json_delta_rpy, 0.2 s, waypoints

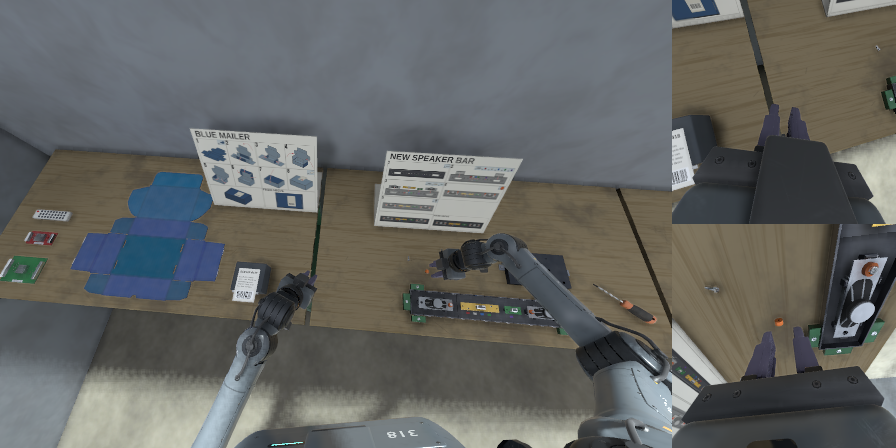R 364 -376 69, 1 19 -98, -100 6 0, 28. L 351 70 173, 49 -31 -82, -53 -85 0, 16. Base. Head -4 68. Camera 217 -4 945, 37 -3 -93, -7 -100 0

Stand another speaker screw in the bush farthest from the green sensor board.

{"right": {"position": {"x": 0.8, "y": 0.0, "z": 0.2}}, "left": {"position": {"x": 0.5, "y": -0.3, "z": 0.3}, "rotation": {"roll": -0.1, "pitch": 0.0, "yaw": 0.0}}, "base": {"forward": 38.4, "left": 28.2, "turn_left": -5.3}}
